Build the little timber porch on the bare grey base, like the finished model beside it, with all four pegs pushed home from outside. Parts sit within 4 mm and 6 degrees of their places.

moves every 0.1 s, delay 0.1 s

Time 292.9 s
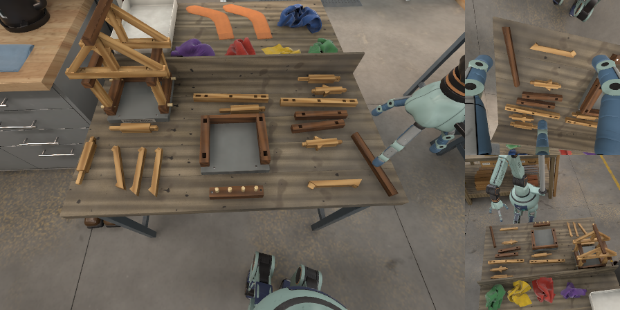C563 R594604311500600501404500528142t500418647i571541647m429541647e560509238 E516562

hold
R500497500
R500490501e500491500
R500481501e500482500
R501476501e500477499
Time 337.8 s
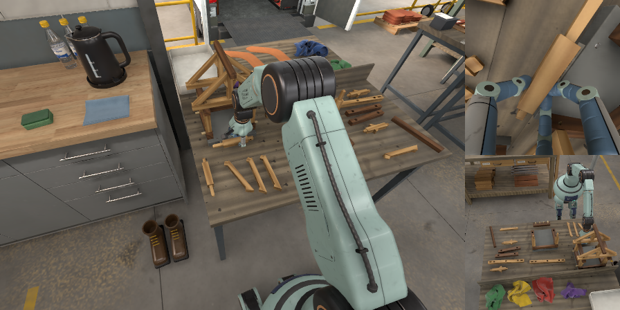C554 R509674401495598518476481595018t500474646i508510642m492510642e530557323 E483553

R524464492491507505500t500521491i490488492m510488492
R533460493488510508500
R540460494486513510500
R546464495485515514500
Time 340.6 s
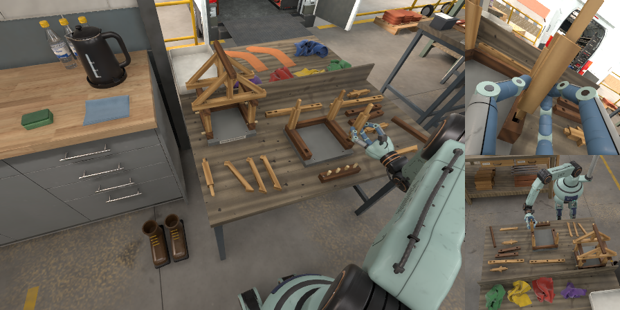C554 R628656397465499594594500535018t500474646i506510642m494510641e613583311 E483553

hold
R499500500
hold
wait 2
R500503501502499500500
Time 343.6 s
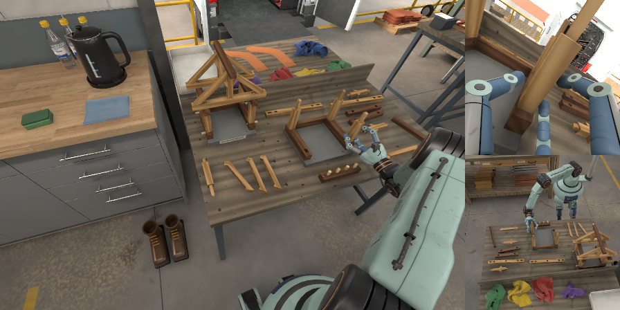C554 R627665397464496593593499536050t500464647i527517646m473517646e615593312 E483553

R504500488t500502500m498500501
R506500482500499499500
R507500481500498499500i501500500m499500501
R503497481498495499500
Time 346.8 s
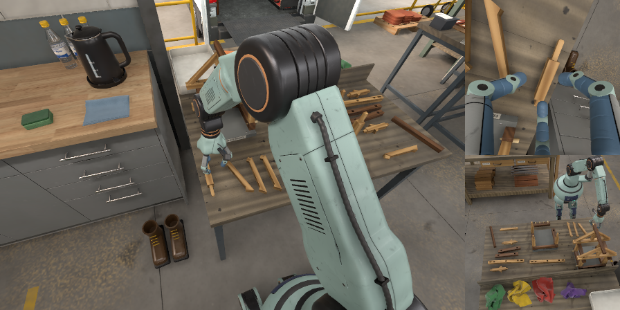C554 R481663357499600492401497487052t500466647i529517647m471517647e518542308 E483553

R485521499506489500500
R494515499504494500500
hold
hold
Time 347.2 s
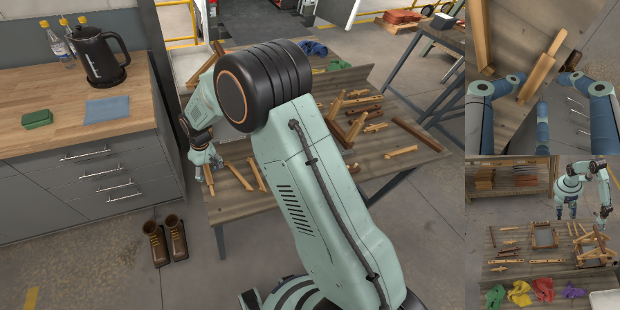C554 R475671357500600501404500472052t500466647i529517647m471517647e511547308 E483553

hold
hold
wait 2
R501501501
hold
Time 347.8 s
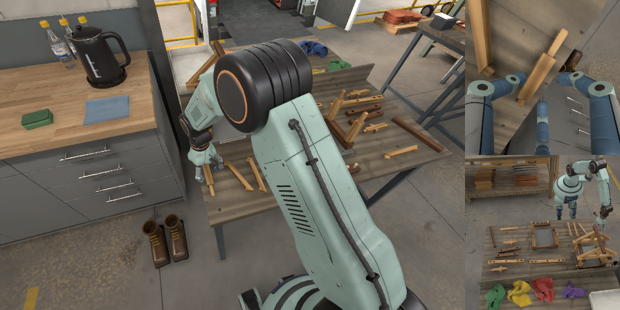C554 R475671357500600501404500472052t500466647i529517647m471517647e511547308 E483553

R500500500
hold
R500501500t500499500i501500500m499501500
R500506500
R499512500500500501500
R498516499
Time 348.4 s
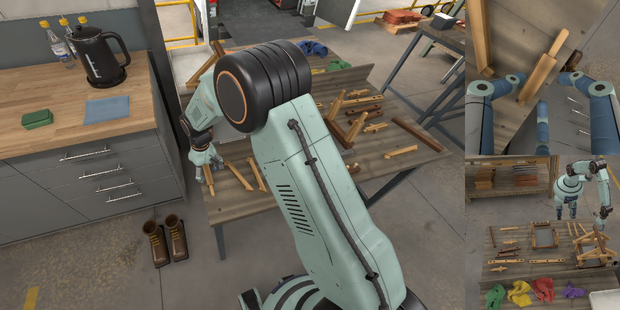C554 R475673357500600501404500472053t500465647i530517647m470518647e510548309 E483553

R499517500
R500516500
R500514500
R500513500
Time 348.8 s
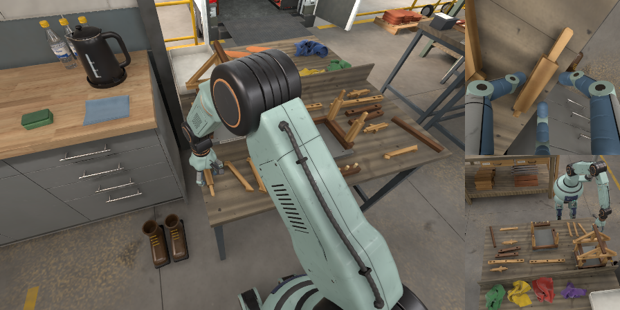C554 R475680357499600501404499473054t500465647i530517647m470518647e509553312 E483553

R500511500
R500507500
hold
hold
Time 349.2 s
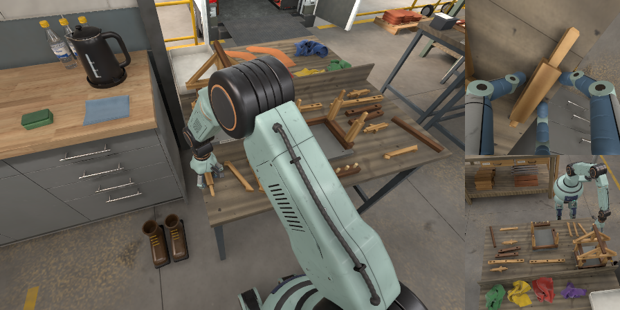C554 R475684357499600501404499473054t500465647i530517647m470518647e508555313 E483553

hold
Rt500513500i489494500m511493500
hold
Rt500513500i489493500m511493500
Rt500502499i498498499m503498499
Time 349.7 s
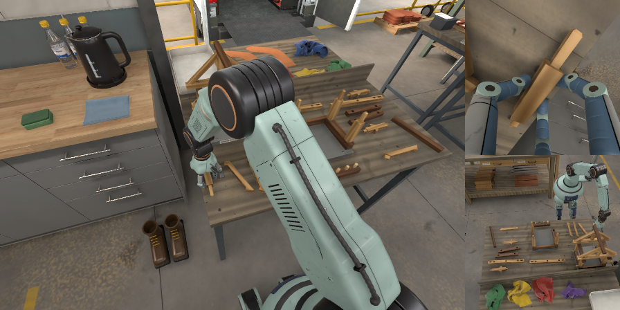C554 R475684357499600501404499473035t500475648i521514647m478513648e508555313 E483553

Rt500509495i491493494m510493494
Rt500517491i483488489m517488489
Rt500521490i480486488m520486488
Ri487487491m513487491
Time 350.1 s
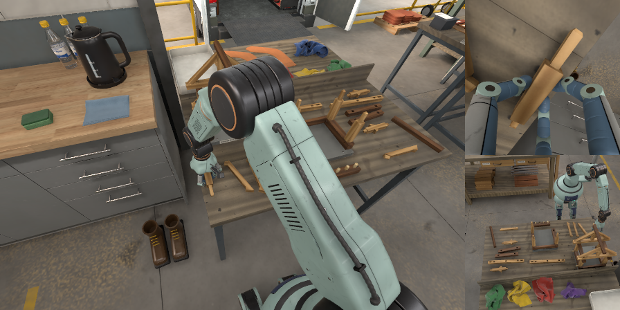C554 R475684357499600501404499473024t500475646i513512643m487512643e508555313 E483553

R500496500t500523489i493486494m508486494
R500488500t500521490i497486496m503485495
R501483499499501500500i498485496
R503481498497504500500i499484496m502484495
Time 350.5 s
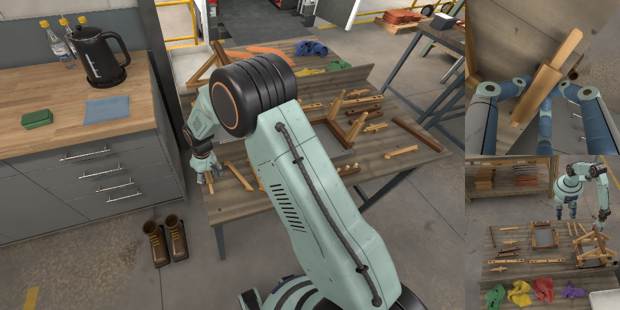C554 R475680357499600500404499473019t500475646i508511642m491511642e509552311 E483553

R508478496494508500500
R515475493489513500500t500522490i500484497m501484496
R523471491485518501500
R529469490482522502500t500523489i501484496m499483496
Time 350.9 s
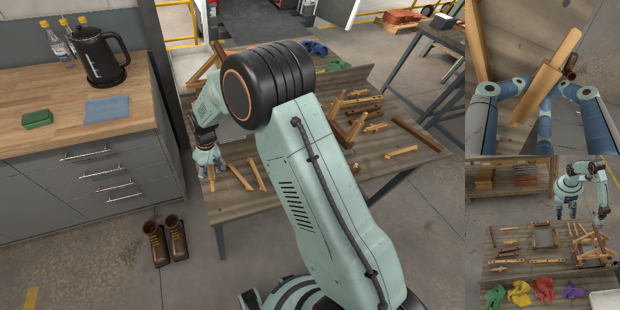C554 R481669354497599486400496492019t500474647i509510643m491510642e516546310 E483553

R532470490480524504500
R532472491480526505500i502483496m498483496
R532477493480526506500i503483497m498483496
R531481495481526508500
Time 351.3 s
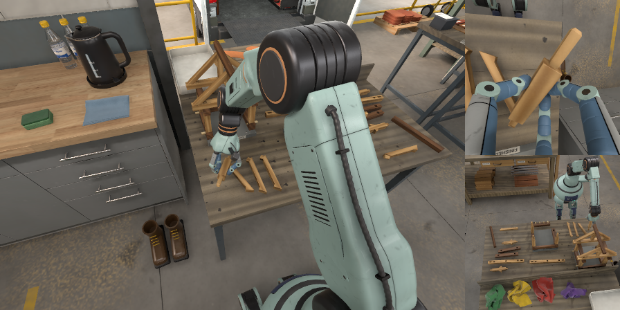C554 R495657349479590462405492532019t500474647i509510642m490509643e529542312 E483553

R530484498482527509500
R529487500483527510500
R528490503484527512500
R528492505486526513500
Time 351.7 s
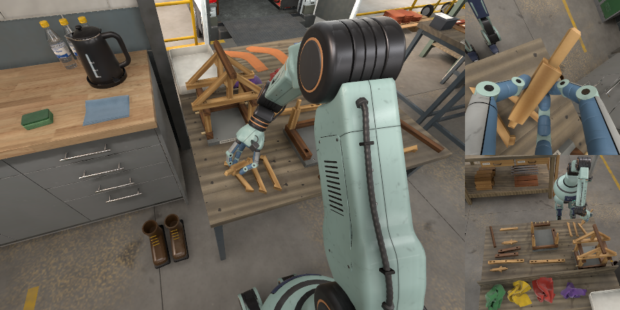C554 R506650349449573456428491569019t500473647i509509643m490509643e543543316 E483553

R528493507488527513500
R528494510490528513500t500525488i503484497m498484497
R530495512491528514500
R530496513493528514500
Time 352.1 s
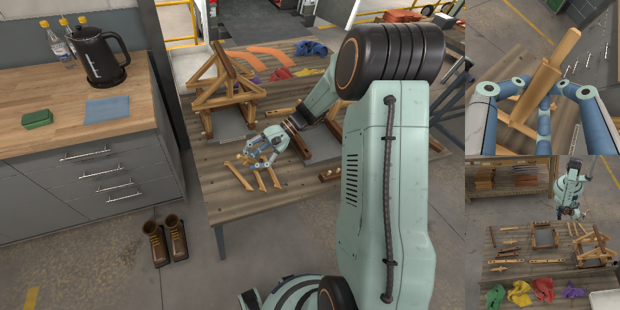C554 R518647353420553473465493593020t500473647i509509643m490509643e558545318 E483553

R532495515495529514500
R533495516496529514500
R536495517498529514500
R538495517500529513500
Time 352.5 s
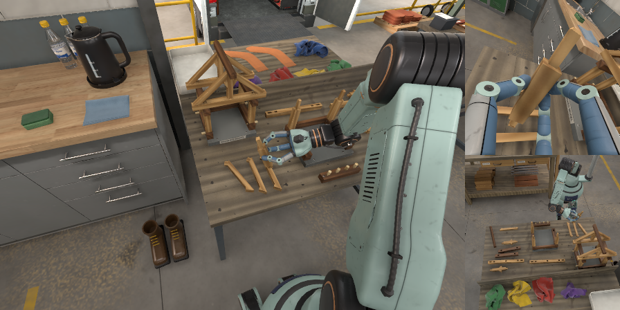C554 R533644361406533510510496599019t500473647i509509643m490509643e573548317 E483553

R540496517501530512500
R543496518502531511500
R546496518503531510500
R547497518504531509500
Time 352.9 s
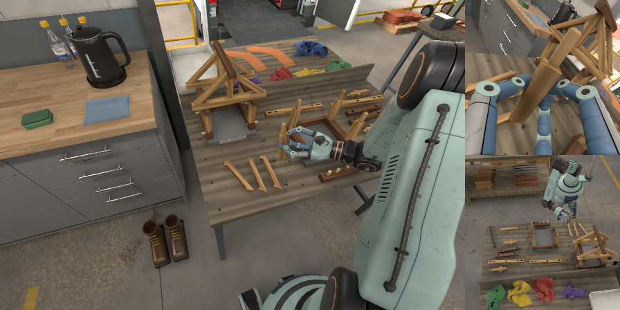C554 R552642371417516553553499585019t500473647i509509643m490509643e584550315 E483553

R548499520505532507500
R546502521506531506500
R539506518506527504500
R528511514505522502500
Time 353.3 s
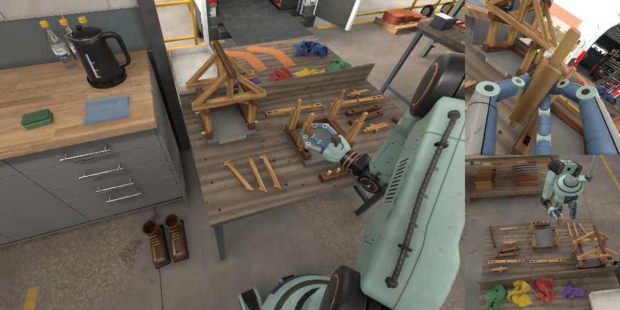C554 R574642380447504585585500553019t500473647i509509643m490509643e590556315 E483553

R518513510504517501500
R509514505502511501500
R503511501501507501500
hold
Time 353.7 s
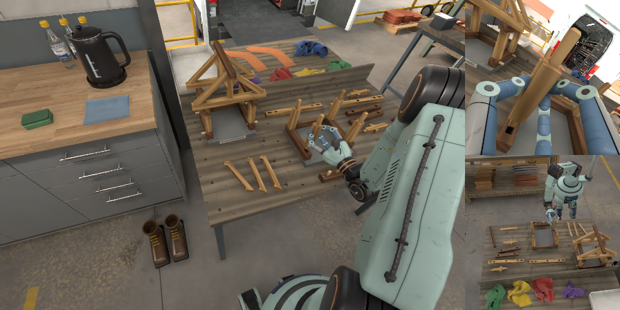C554 R580647383464499593593500536019t500473647i509509643m490509643e591562319 E483553

R499501500
hold
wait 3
R499499500
hold
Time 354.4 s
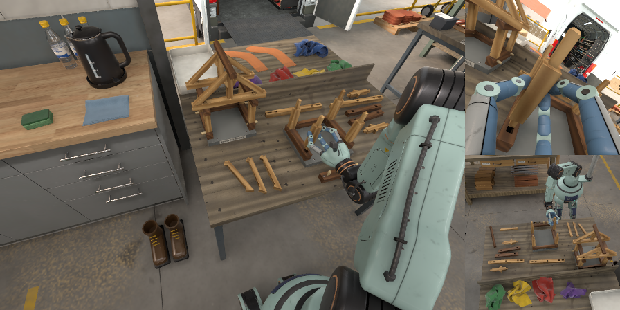C554 R580648383465499594594500535019t500473647i509509643m490509643e590562319 E483553

hold
hold
R500503500500501498500
R501506500499502497500
R500506500
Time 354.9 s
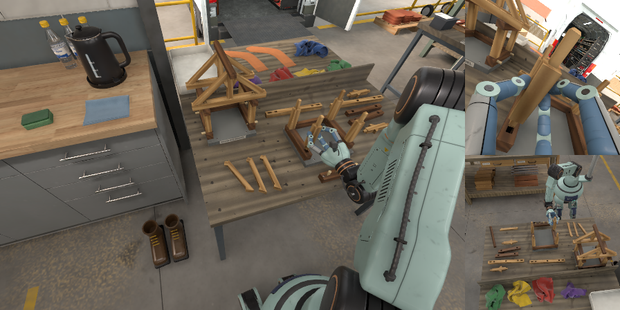C554 R580649383466500594594498534019t500473647i509509643m490509643e590563320 E483553

R500504500
R500504500
R500504500
R500506500
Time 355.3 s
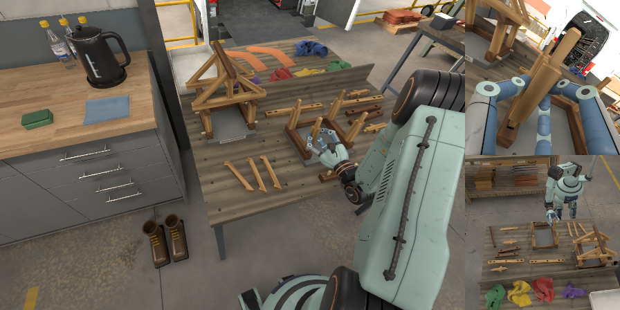C554 R580651383466501594594498534019t500473647i509509643m490509643e590564320 E483553

R500508500
R500508500
R500508500
R500508500
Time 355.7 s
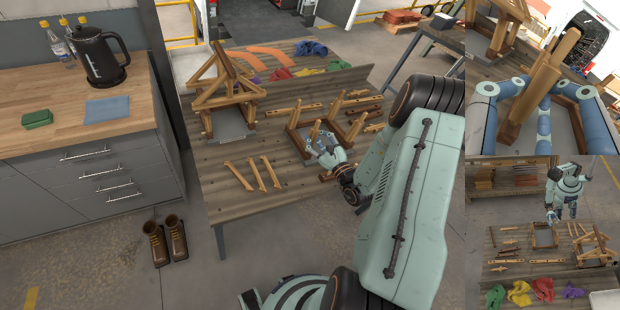C554 R580654383466501594594498534020t500473647i509509643m490509643e591568322 E483553

R501508500
R501506500
R500504500
hold
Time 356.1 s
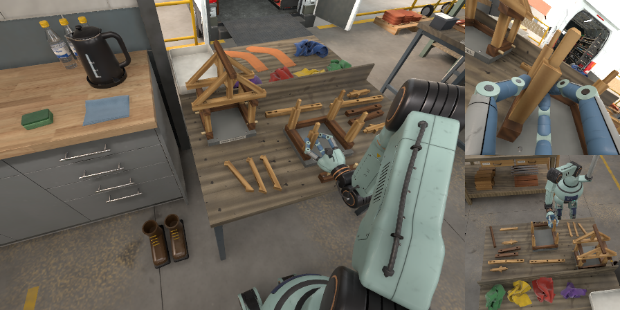C554 R580657383466501594594498534019t500473647i509509643m490509643e592570322 E483553

hold
Rt500513495i500494499m500494499
Rt500501500i499500500m500499500
Rt500498500i502501500m498501500
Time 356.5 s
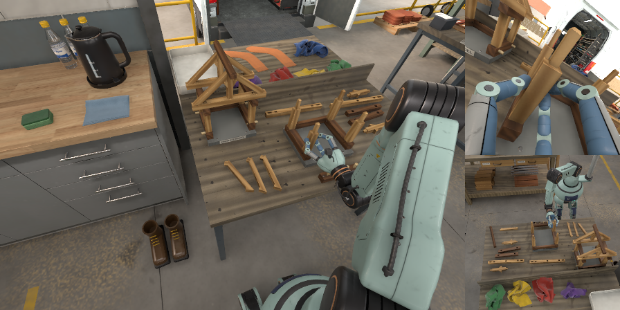C554 R580657383467501594594498533020t500473647i509510643m491510643e592570322 E483553

Rt500496500i504502500m496502500
Rt500490499i515506501m485506501
Rt500490499i518507502m480507502
Rt500496500i515505503m485505503
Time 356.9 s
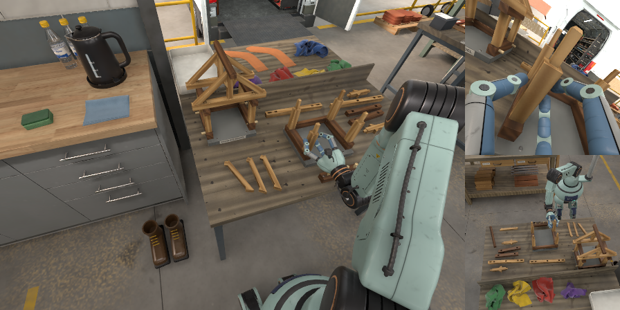C554 R580657383467501594594498534042t500463646i521515644m479515644e592571322 E483553

Rt500502500i508502502
R502500496t500504500
R504500488i502500501
R507499480m499500500
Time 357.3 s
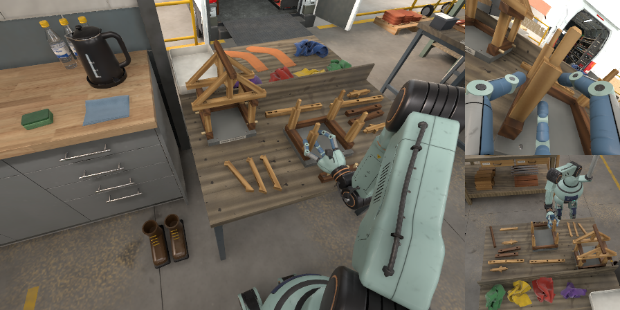C554 R581657380467501594594498533051t500466646i528517646m471517646e593570322 E483553

R509498475
R511491473
R513480474
R514468474
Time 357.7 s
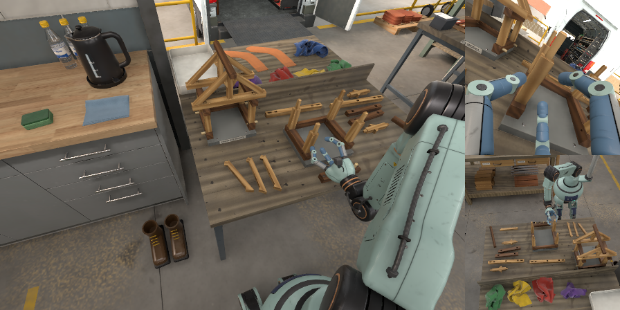C554 R585653369467501594594498533052t500466646i529517647m471517646e600566315 E483553

R513457473
R509455475
R505459479
R501467486
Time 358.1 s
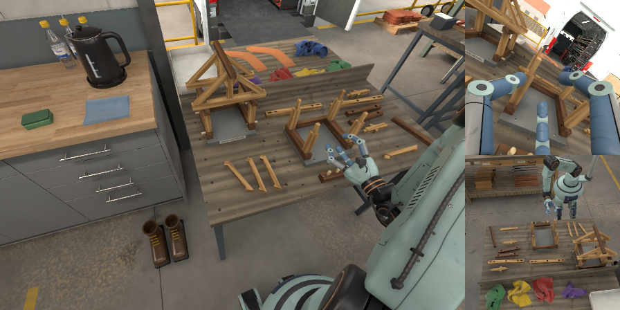C553 R590635358467502594594498533052t500466646i529517647m471517646e600548302 E483553

R496476494
R495485499
hold
hold
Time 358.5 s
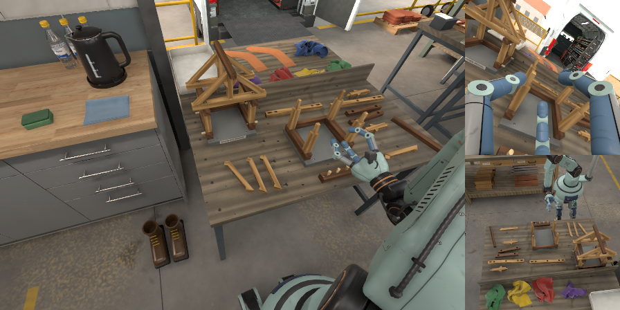C554 R588627356467502594594498533052t500466646i529517647m471517646e597541298 E483553

R500500500
hold
hold
B501497500
B503492500
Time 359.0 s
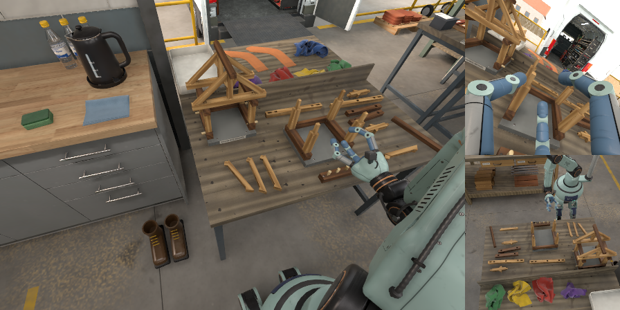C554 R588627356467501594594498534052t500466646i529517647m471517646e597541298 E483553

B505488500
B506485500
B507481500
B509478500
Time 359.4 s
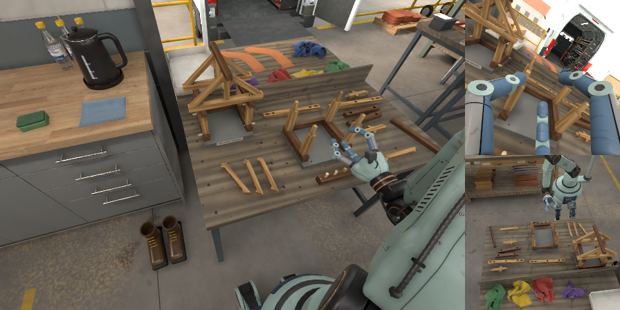C554 R588627356467501594594498533052t500466646i529517647m471517646e598541299 E483553

B510475500
B511472500
B512469500
B513467500
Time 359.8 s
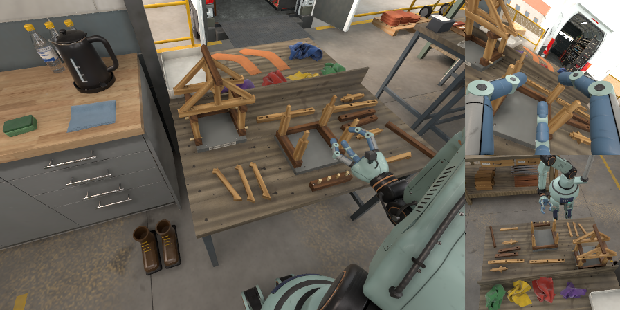C553 R588627356467501594594498533052t500466646i529517647m471517646e599541299 E483553

B513466500
B514464500
B515463500
B515463500
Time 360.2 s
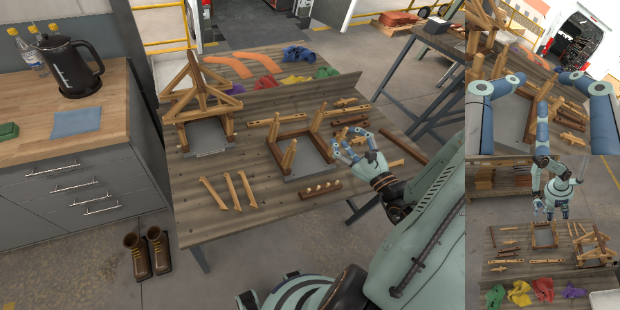C553 R588627356467501594594498533052t500466646i529517647m471517646e597541298 E483553

B514463500
B514462499
R500500500 B514463499
B514464500
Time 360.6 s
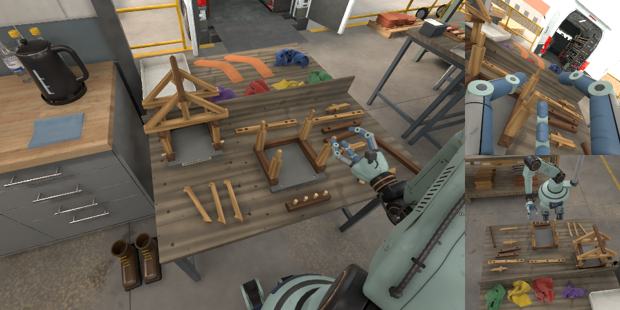C553 R588627356467501594594498533052t500466646i529517647m471517646e598541300 E483553

B514466500
B513467500
B512469500
B511472500
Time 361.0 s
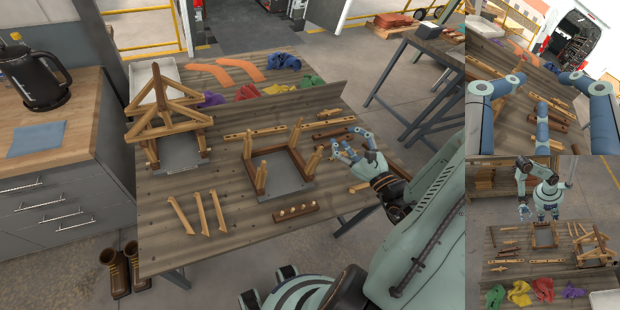C554 R588627356467501594594498534052t500466646i529517647m471517646e598541299 E483553

B510475500
B509478500
B508481500
B506485500
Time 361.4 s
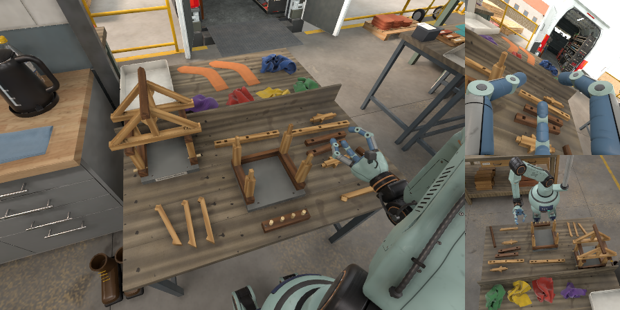C554 R588627356466501594594498534052t500466646i529517647m471517646e597541299 E483553

B504489500
B503492500
hold
hold
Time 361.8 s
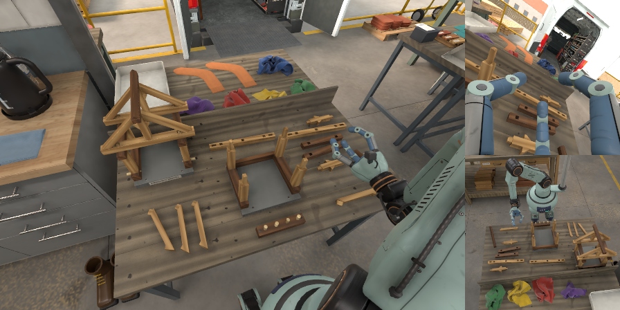C554 R588627356466501594594498534052t500466646i529517647m471517646e597541298 E483553

hold
hold
hold
R500501501500499500500
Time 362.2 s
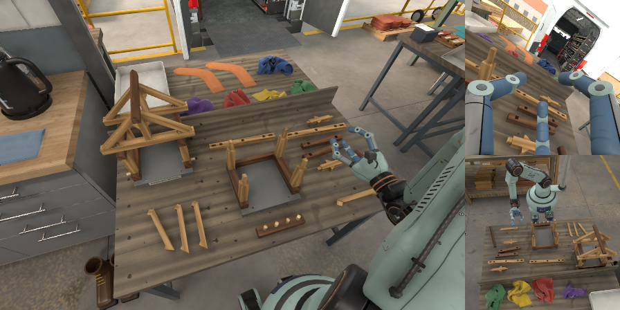C553 R588627356467501594594498534052t500466646i529517647m471517646e597541298 E483553

R498502503500496500500
R495504506499492500500
R493508512498486500500
R491512517497481499500
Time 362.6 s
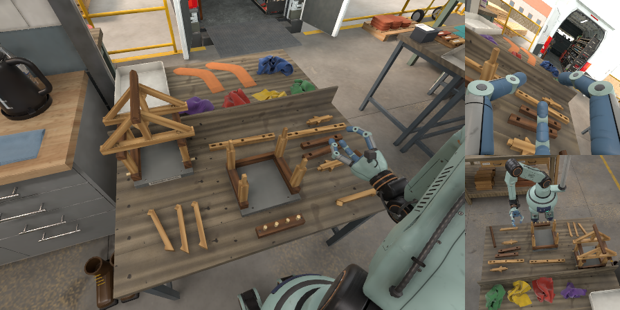C554 R586629358458502591591498542052t500466646i529517647m471517646e598543300 E483553

R490516519495476497500
R489519519494472495500
R490521518493471493500
R492522517491472491500
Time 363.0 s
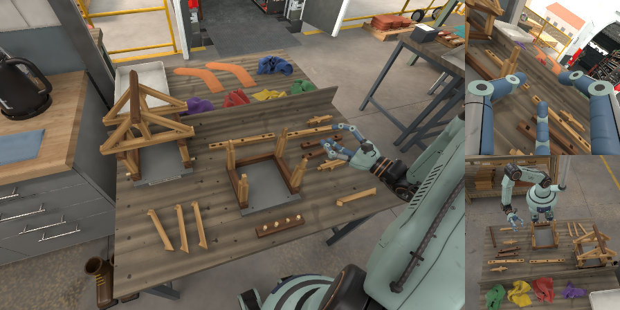C554 R581637366427511568568498573052t500466646i529517647m471517646e599551306 E483553

R495523515491473487500
R498524514492475485500
R502524515492476482500
R506523515492477480500
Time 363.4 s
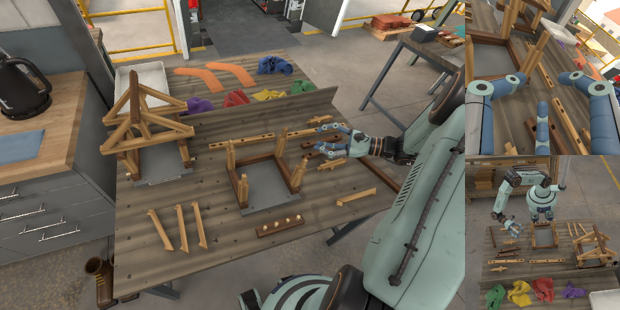C554 R579648372412535531533499594052t500466646i529517647m471517646e597559314 E483553

R509523517494479477500
R512523519496481476500
R515521523497483474500
R518520526499484472500
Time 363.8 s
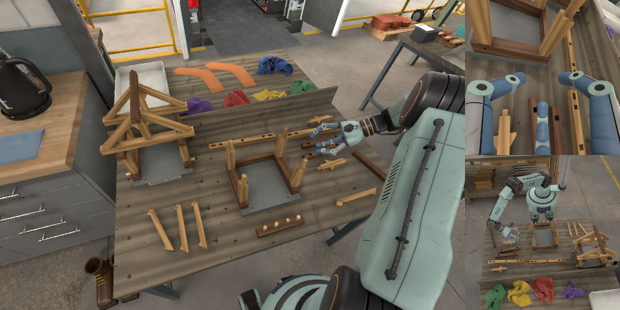C554 R584659379424565500502502600052t500466646i529517647m471517646e591568321 E483553

R519517530501486471500
R520514534503487471500
R521511537505489471500
R520509537507491472500
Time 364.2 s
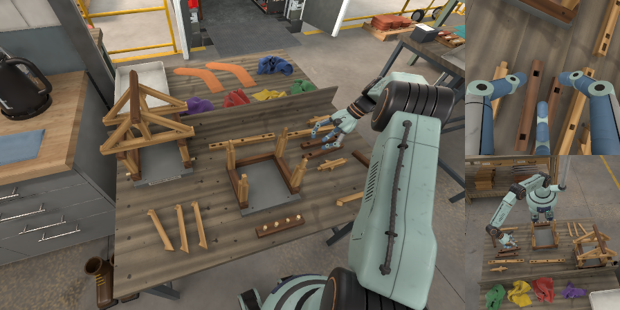C554 R593666392460591489482504598052t500466646i529517647m471517646e584576328 E483553

R516508534508492475500
R512509527508494480500
R508509518507496485500
R504508509505498490500
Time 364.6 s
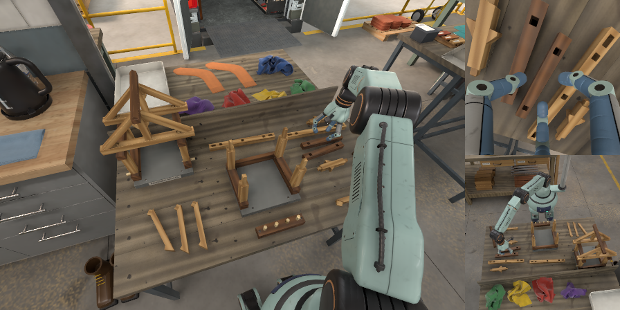C554 R601670405491600496473501596052t500466646i529517647m471517646e579579330 E483553

R502505503
R501501501
R500500500
hold
